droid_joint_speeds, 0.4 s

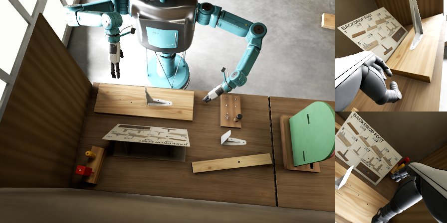R joints 129 39 -79 104 84 -96 64, 516 -157 342, 0 0 -100, 100 0 0, 96, tips 15 -12 123, 21 106 124, 4 106 125. L joints 104 77 -100 99 124 -46 -26, 512 318 95, -9 -31 -95, -80 59 -12, 9, tips 17 -30 106, 18 -63 108, 6 -44 75. Torso joints 225. Base. Camera 1054 153 1294, -33 -4 -94, -14 99 1

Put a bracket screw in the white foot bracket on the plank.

[0.00, 0.00, 0.00, 0.00, 0.00, 0.00, 0.00, 0.00, 0.000, 0.000, 0.000, 0.000, 0.000, 0.000, 0.000, 0.000, 0.000, -0.18, 0.09, 0.18, -0.58, 0.22, -0.65, -1.26, 0.94, 0.001, -0.009, 0.001, 0.000, 0.001, 0.000, -0.001, -0.001, 0.000, 0.000, 0.000, 0.000, 0.000]
